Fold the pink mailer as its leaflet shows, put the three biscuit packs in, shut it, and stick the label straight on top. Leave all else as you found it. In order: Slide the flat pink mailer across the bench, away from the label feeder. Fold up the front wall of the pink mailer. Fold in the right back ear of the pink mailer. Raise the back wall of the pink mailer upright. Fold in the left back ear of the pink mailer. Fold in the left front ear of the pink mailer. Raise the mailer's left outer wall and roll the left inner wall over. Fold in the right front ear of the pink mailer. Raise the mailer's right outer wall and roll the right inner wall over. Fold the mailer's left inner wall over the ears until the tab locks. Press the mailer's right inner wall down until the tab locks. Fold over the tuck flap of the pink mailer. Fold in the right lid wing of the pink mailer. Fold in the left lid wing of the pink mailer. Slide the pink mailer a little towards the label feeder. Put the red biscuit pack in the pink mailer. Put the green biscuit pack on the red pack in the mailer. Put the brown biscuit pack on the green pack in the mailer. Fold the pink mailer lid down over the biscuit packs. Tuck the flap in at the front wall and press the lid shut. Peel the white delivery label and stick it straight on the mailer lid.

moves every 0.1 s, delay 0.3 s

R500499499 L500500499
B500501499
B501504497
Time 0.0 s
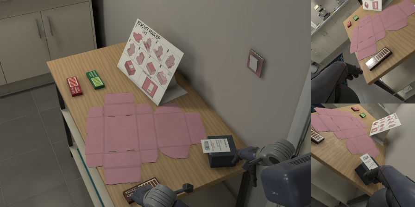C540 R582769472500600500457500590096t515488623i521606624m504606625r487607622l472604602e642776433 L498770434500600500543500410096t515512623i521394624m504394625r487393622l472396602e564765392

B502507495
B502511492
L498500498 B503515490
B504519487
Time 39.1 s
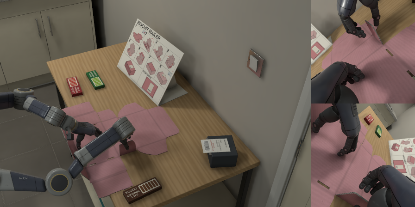C540 R469800537520598508464500593032t515524624i521570626m504572625r488573622l472575609e417769461 L428812546501600500410501457078t514500624i521408626m504407625r488406622l473406607e350781589

Ri499490496
Rt501506498i499490495
Rt501509497
Rt501513495i498491496
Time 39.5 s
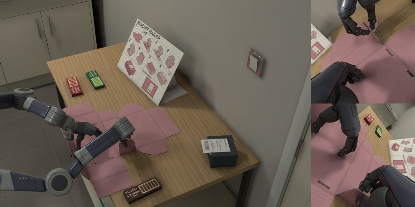C540 R469800537520598508464500593009t517540624i522556623m504572625r488573622l472575609e417769461 L428812546501600500410501457078t514500624i521408626m504407625r488406622l473406607e350781589

Rt501516494
Rt500518493
Rt500520492
hold
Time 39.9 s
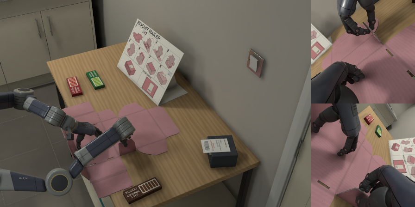C540 R469800537520598508464500593007t517541624i522554622m504572625r488573622l472574609e417769461 L428812546501600500410501457078t514500624i521408626m504407625r488406622l473406607e350781589

hold
R496496499
R492493497
R489493495
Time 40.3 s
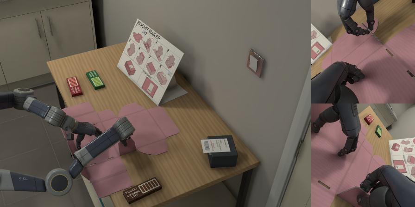C540 R469800537520598507464500593005t516544623i521556623m504572625r488573622l472575609e417769461 L428812546501600500410501457078t514500624i521408626m504407625r488406622l473406607e350781589

R486494494
R485495494
R485497494e500506488 Lt501499500
R484499494
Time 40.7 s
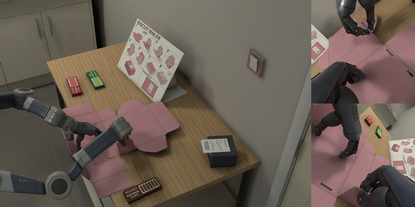C540 R466799536520598507464500593004t515545623i521557623m504572625r488573622l472574609e416771458 L428812546502600501410502457078t514501624i521408626m504407625r488406622l473406607e349781589

R483500494500500501500
R483502495500502501500 Lm500498501
R483504496500504501500
R484506497499505501500
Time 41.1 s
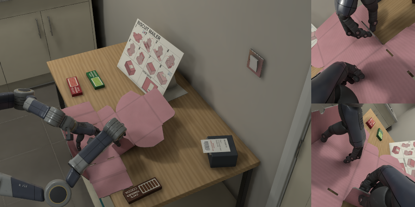C540 R461798533521598508464500593004t512545623i521558623m504572625r488573622l472574609e416775453 L428812546502600501410502457078t514501624i521408626m504408625r488406622l473406607e349781589

R484507498499506501500
R485509498500506501500
R486511498500506501500
R487513498499505501500
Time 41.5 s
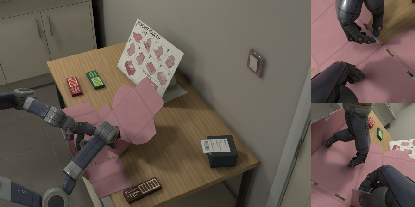C540 R456799531521598507469500595004t511546622i521558623m504572625r488573622l472575609e414781448 L428812546502600500410502457078t514501624i521409626m504408625r488406622l473406607e350781589

R488515499499504501500
R490516499499503501500
R492516498
R495512499
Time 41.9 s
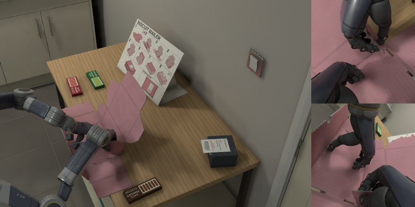C540 R450803530522598505480500598003t511547622i521559624m504572625r488573622l472574609e411786444 L428812546501600500410501457078t514501624i521408626m504407625r488406622l473406607e350781589

hold
hold
hold
R499507501496499501500
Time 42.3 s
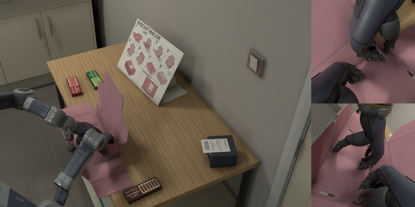C540 R447807529522598504483500599004t512546622i521559624m504572625r488573622l472575609e409790443 L428812546501600500410501457078t514501624i521408626m504407625r488406622l473406607e350781589

R499510502492499500500
R499511502490500499500
R500511501490500499500
R501511500
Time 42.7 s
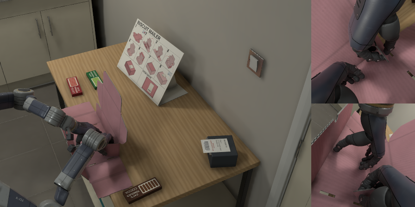C540 R447808529521598503483501598004t512546622i521559624m504572625r488573622l472575609e409790443 L428812546501600500410501457078t514501624i521408626m504407625r488406622l473406607e350781589

R501511499497500500500
Rt500500499
Rt501500499
Rt501499499
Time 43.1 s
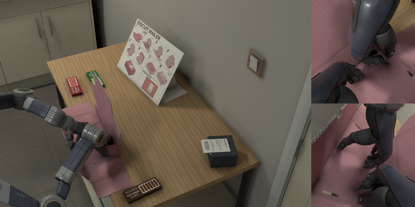C540 R446810529523597492483512598004t514546623i521559623m504572625r488573622l472575609e411787446 L428812546501600500410501457078t514501624i521408626m504407625r488406622l473406607e350781589

Rt502505498
R501505499t503512496
R501507499t504517495
R501508499 L498508501
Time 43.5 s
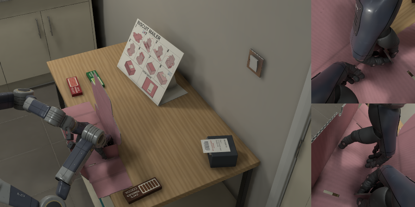C540 R446811529523597491483513598008t513538624i520551620m504572625r488573622l472574609e411787446 L428812546501600500410501457078t514501624i521408626m504407625r488406622l473406607e350781589

R501509498 L497496502t501500501i500498500r500499500
R501511499 L495483507499500500500t501502500i500497499m500497500r500498500l499497499
R500513498t503515495 L489473522495501497500t500503500i500497499m500498500r500497500l499496498
R500513498 L480473537492502495500m500498500e465502530
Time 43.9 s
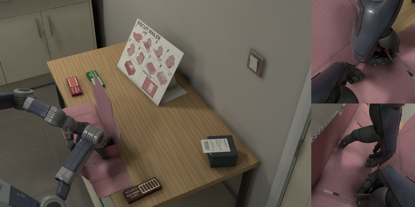C540 R447812529523597491483513598007t514539624i520551620m504572625r488573622l472575609e411788446 L428812546501600500409501457078t514500624i521407626m504407625r488406622l473406607e350781589

R500514498 L475478545491503494500l500498499e452508533
R500515498 L473484548490503494500e446515527
L473487549489503494500e445518519
R501516497 L474487549490503494500e447517512
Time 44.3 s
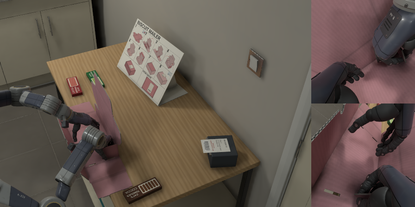C540 R447812529524597492483512598007t514539624i520551620m504571624r488573622l472574609e410788446 L423803555505600494409502459084t515503624i521404625m504404625r487403622l472405607e342781597

L474486549490503493500e451515506
L476488549489503494500e457514502
L486494550488501495500e470511499
L499502549488500496500
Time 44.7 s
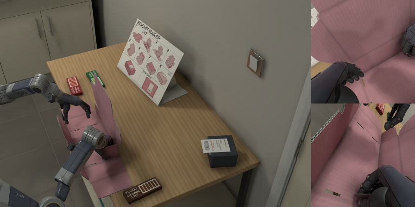C540 R447812529524597493483512598007t514539624i520551620m504571624r488573622l472575609e410788445 L411796575514597478407505463085t515503624i521404625m504403625r488403622l473404607e318788605

L517514541488498498500
L533523530489496500500
L540527512490496501500
L539525496492496501500
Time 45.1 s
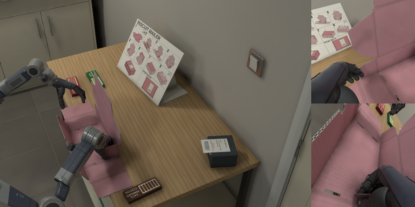C540 R447812529524597492483512598007t514539624i520551620m504571624r488573622l472574609e410789445 L404792597522590461407507464085t515503624i521404625m504403625r487403622l473404607e304793605

L528517484e515502495
L515509479
L506504485
hold
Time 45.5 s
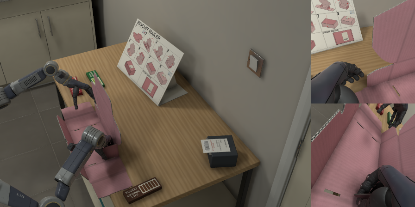C540 R447812529524597492483512598007t514539624i520551620m504571624r488573622l472575609e410789445 L420803604524582448409500458085t515503624i521404625m504403625r487403622l473404607e314793603

hold
L501500499
hold
hold
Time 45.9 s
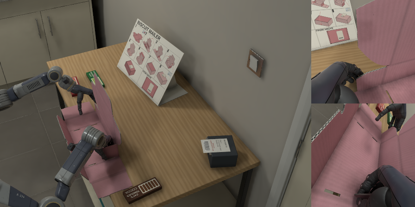C540 R447812529524597492483512598007t514539624i520551620m504571624r488573622l472574609e410789445 L423805598524582448409500458085t515503624i521404625m504403625r487403622l473404607e316794602

L502501499
L503501499
hold
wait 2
L494500497t500491500i500510500m500508500r500508500l500508503
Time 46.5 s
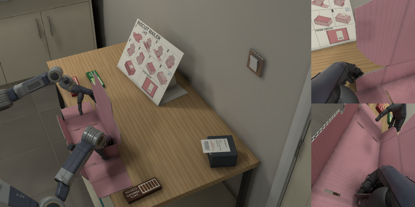C540 R447812529524597492483512598007t514539624i520551620m504571624r488573622l472575609e410789445 L424805598524582448409500458085t515503624i521404625m504403625r487403622l473404607e316794602

L487500494t500488500i500514500m500512500r500512500l500511502
L483501489t500488500m500512500r500512500l500505502
L482501484t500496500i500500501m500505500r500505500l500503500
L484500478503500502500t500496500i500498500m500504500r500504500
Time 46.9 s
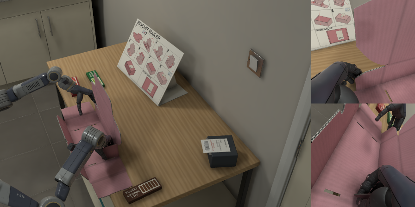C540 R447812529524597492483512598007t514539624i520551620m504571624r488573622l472575609e410789445 L422805597524582449409500458074t515498624i521410625m504408625r488408622l473409609e316795602

L488500474506500503500t501494500i500507500m500501500r500505500l500506499e494501500
L494500472509500504500t501481498i500515499m500504499r500505500
L500499471510501506500t502470494i500521498m500507498
L507499471511501506500t500506500i501500500m501500500r500498500l500497500
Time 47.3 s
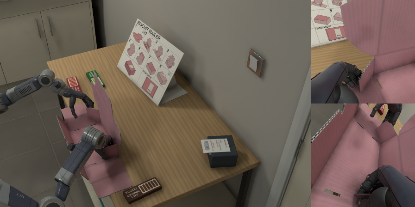C540 R447812529524597492483512598007t514539624i520551620m504571624r488573622l472574609e410789445 L414805590524584451410501457060t515490624i521412625m504417625r488417622l473416610e310799600

L511499473511501505500i501493501m500497501
L514499476510501505500i501489501
L517499481509500504500i501492500
L517499487506500503500
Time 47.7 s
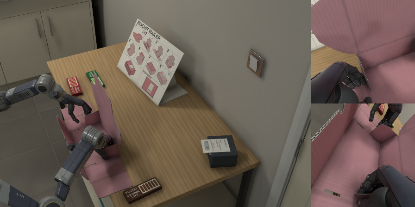C540 R447812529524597492483512598007t514539624i520551620m504571624r488573622l472574609e410789445 L415805578517592465410500457039t516476623i520425625m504420625r488419622l473417609e314796601

L514499491503500502500
L509500495502500501500
L505501497
L498501501i500500501e497498503
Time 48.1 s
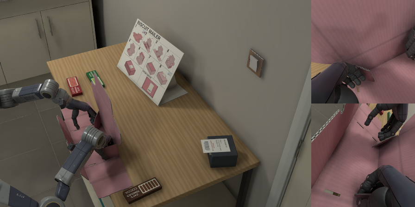C540 R447812529524597492483512598007t514539624i520551620m504571624r488573622l472574609e410788445 L421805572511596476410500457057t515488624i521416625m504418625r488418622l473416609e325790601

L492501504499500499500i500503500
L487501510496500498500
L484501515492501497500i499502500
L482501522492500496500
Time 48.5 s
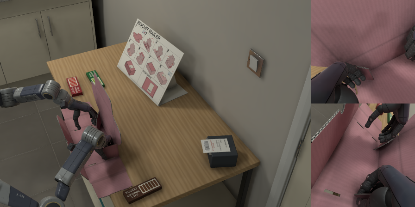C540 R447812529524597492483512598007t514539624i520551620m504571624r488573622l472574609e410789445 L421805571511597477410500457057t515489624i521416626m504418625r488418622l473416609e327789601

L482502528494500497500
L483502539500500501500e475501506
L481503546507500504500e479492510
L470505535508500504500e473497506
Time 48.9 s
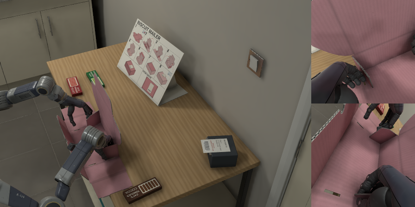C540 R447812529524597492483512598007t514539624i520551620m504571624r488573622l472574609e410789445 L414805579516593468410501457055t515489624i521418626m504418625r488418622l473416609e317794602

L460506515506500503500
L464507490504500502500
L474506472
L487504477
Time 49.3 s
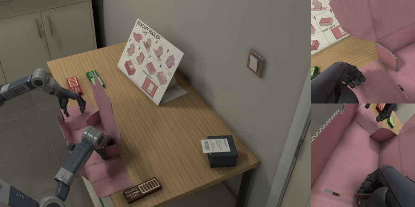C540 R447812529524597492483512598007t514539624i520551620m504571624r488573622l472574609e410788445 L402807595513596474410501457055t515489624i520418626m504418625r488418622l473416609e305794604

hold
hold
L501500499
L502500497
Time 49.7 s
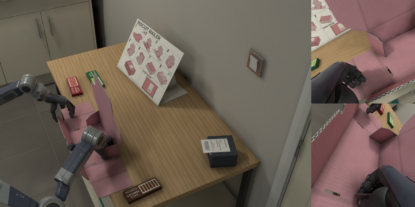C540 R447812529524597492483512598007t514539624i520551620m504571624r488573622l472575609e410788445 L392809587512597477410501457055t515489624i520418626m504418625r488418622l473416609e296800600

L506500489
L512500483
L520500492
L526500506e518489508
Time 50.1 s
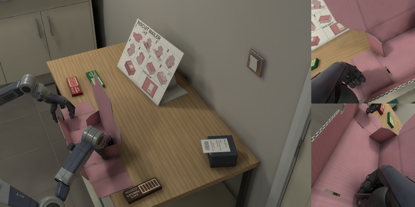C540 R447812529524597492483512598007t514539624i520551620m504571624r488573622l472575609e410788445 L393809587512597477410501457055t515489624i520418626m504418625r488418622l473416609e297800600

L526500509
L524500505t499499500
L523497500
L522495496
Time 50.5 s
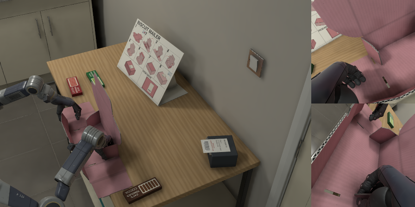C540 R447812529524597492483512598007t514539624i520551620m504571624r488573622l472575609e410788445 L402808585511597477410500457056t515489624i520418626m504418625r488418622l473416609e304798602

L520494492t501497501
L519494489
L517496485t502496501
L515498483t502496500
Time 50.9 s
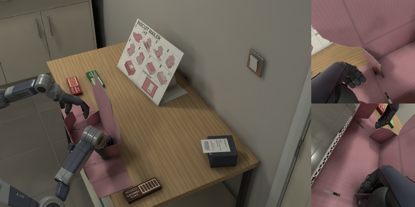C540 R447812529524597492483512598007t514539624i520551620m504571624r488573622l472575609e410788445 L411807585511597477410500457057t514490624i520418626m504418625r488418622l473416609e313794603

L511500481e513495498
L508501479
L505502479i501500500
L503503480t502500500
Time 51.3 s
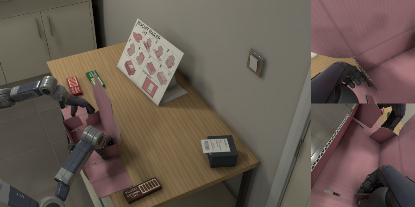C540 R447812529524597492483512598007t514539624i520551620m504571624r488573622l472575609e410788445 L418805579511597477410500457054t514487625i520418626m504418625r488418622l473416609e321791602

L500504482
L498505484
L496505486t502502499
L496504489
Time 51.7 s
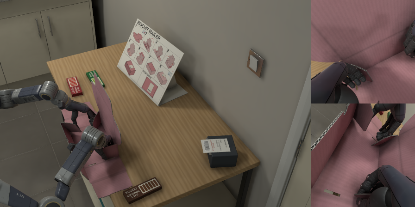C540 R447812529524597492483512598007t514539624i520551620m504571624r488573622l472574609e410788445 L420806570512597477410501457053t515486625i521419626m504418625r488418622l473416609e325791601

L498503493i500499499
L500501498t501502500
L504498507t501502500
L506496516
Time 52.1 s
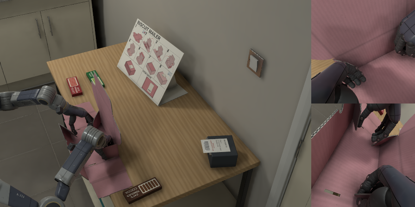C540 R447812529524597492483512598007t514539624i520551620m504571624r488573622l472575609e410788445 L418808565512597477410501457053t516486624i521419626m504418625r488418622l473416609e325793599

L504495526t500502501e494493508
L499495533t499502501i500499501e488493510
L492497533
L487500527t499499500
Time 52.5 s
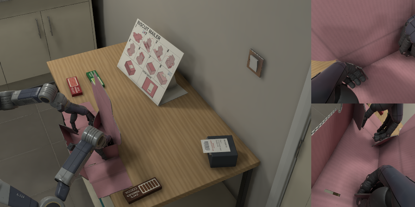C540 R447812529524597492483512598007t514539624i520551620m504571624r488573622l472575609e410788445 L419807569511597477410500457055t517488624i521418625m504418625r488418622l473416609e325792600

L491501515i500501500
L497501504
hold
hold
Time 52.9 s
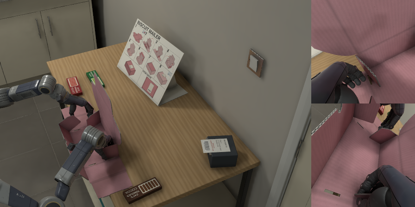C540 R447812529524597492483512598007t514539624i520551620m504571624r488573622l472574609e410788445 L415806582512597477410501457056t516489625i521417626m504418625r488418622l473416609e318791603

hold
hold
L487497503506506499500t499505500i500495500m500495500r500494500l500495500
L471492506512513498500t499513500i500487500m500486500r500486500l500491499
